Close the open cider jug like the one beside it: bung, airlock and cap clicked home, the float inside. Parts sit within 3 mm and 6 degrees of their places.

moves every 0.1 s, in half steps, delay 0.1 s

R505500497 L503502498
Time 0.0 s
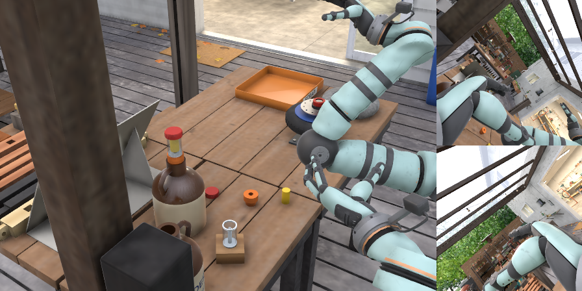C533 R551578503402484490493478597081t513490603i518589604m503590605e554646471 L546609402529483594595491469080t513510603i518411604m503411605e593629289

R502502499
R495504499503500498500
R482510501510500494500e497558548
R465520504516500488500e502574568
R447532508521500484500e509590585
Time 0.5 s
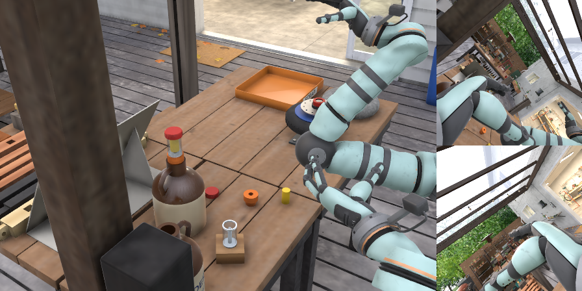C533 R547579504401488489493474596081t513490603i518589604m503590605e553649474 L546609402529483594595491469080t513510603i518411604m503411605e592629289

R434546510525498479500e523600600
R425566511528494472500e540606611
R421584511528490465500e559608618
R419606512529488458500e581598622
R424626516526484453500e598584619
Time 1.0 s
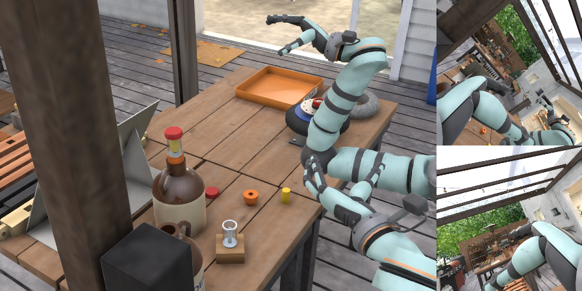C533 R526598507403517485479454586081t513490603i518589604m503590605e561670498 L546609402529483594595491469080t513510603i518411604m503411605e593629289

R435644519518482448500e612564611
R449658520512482445500e619540598
R467662523507482443500e619516582
R486660524501486442500e607496565
R504650523496490445500e593480550
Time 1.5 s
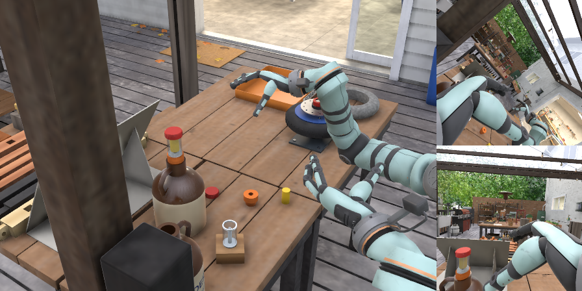C533 R511641513427564477444463574081t513490603i518589604m503590605e591683527 L546609402529483594595491469080t513510603i518411604m503411605e593629288

R515634522492492449500e576472537
R523614519491496457500e555466524
R526594517491498464500e542466517
R524570514493500472500e524472509
R520546507496502481500e509482504
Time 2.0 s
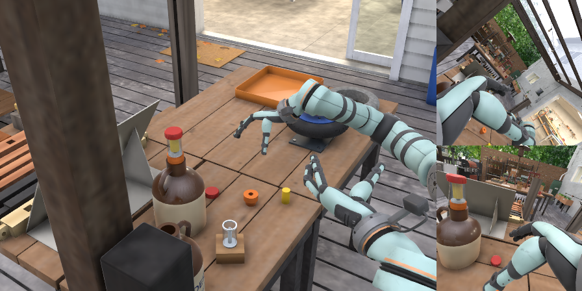C533 R516674519459585468432494573081t513490603i518589604m503590605e613675538 L546609402529483594595491469080t513510603i518411604m503411605e593629288

R513524502497502490500e498488501
R509510499
hold
hold
hold
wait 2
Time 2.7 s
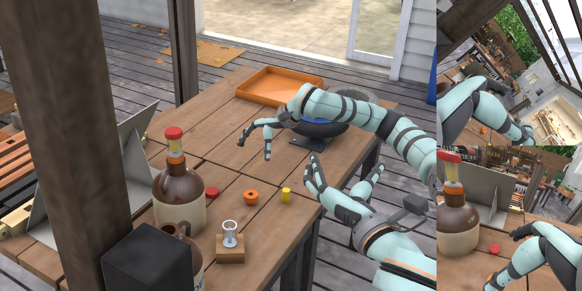C533 R518679519464587467432500574081t513490603i518589604m503590605e616672539 L546609402529483594595491469080t513510603i518411604m503411605e593629289

R509500495
hold
hold
hold
R506520499t500505501i500495501m500494500
R506544499500498500500t500511501i500489501m500489500
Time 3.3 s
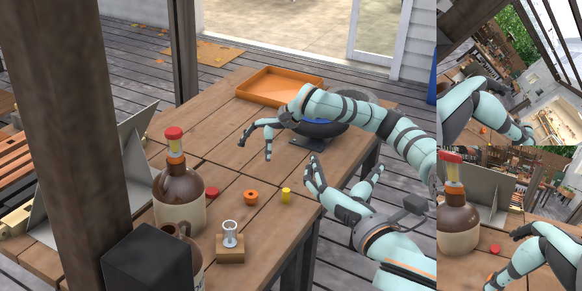C533 R518679519464587467432500574081t513490603i518589604m503590605e616672539 L546609402529483594595491469080t513510603i518411604m503411605e593629289

R506570499t500508501i500488501m500488500
R506586499t500505500i500496500m500495500
R506592499t500504500i500497500m500496500
R506586499502498499500t500505500m500499500
R506568499t500502500i500499500m500498500e497552483
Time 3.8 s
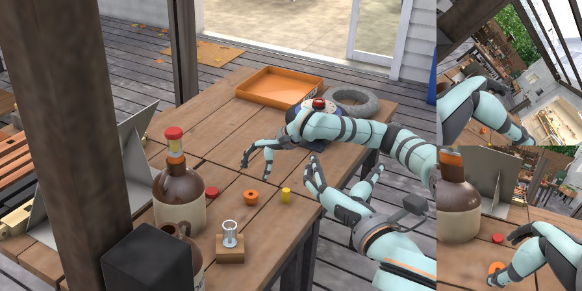C533 R519698519465587467432500573065t513500605i518577606m503578605e620685537 L546609402529483594595491469080t513510603i518411604m503411605e593629289

R505546497500500500500t500505500i500498500m500498500
R505524497t500513500i500492500m500495500
Rt500499500i500500499m500499500
Rt500496500i500502500m500501500
Ri500504500
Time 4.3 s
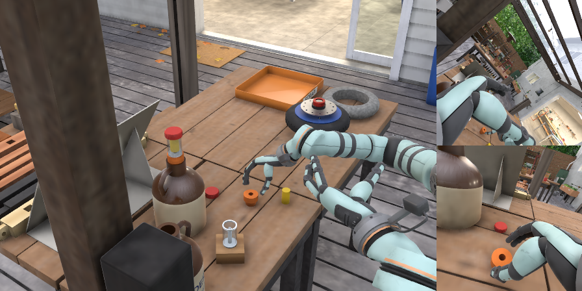C533 R519709519465588467431500572051t513509605i518572605m504574605e622692535 L546609402529483594595491469080t513510603i518411604m503411605e593629288

hold
hold
R495516503t500501500i500499500m500499500
R487534505t500508500i500495500m500497500
R490540503500502500500t500501500i500499500m500499500
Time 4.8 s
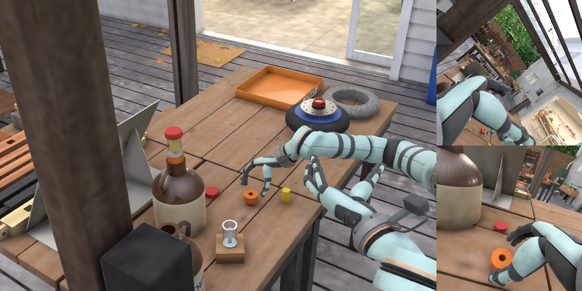C533 R518711520465588467431500572058t513504605i518575605m504575605e622693535 L546609402529483594595491469080t513510603i518411604m503411605e593629288

R500532500t500508500i500494500m500496500
R503518498t500498500i500501500m500499500
Ri500501500
Rm500501500
hold
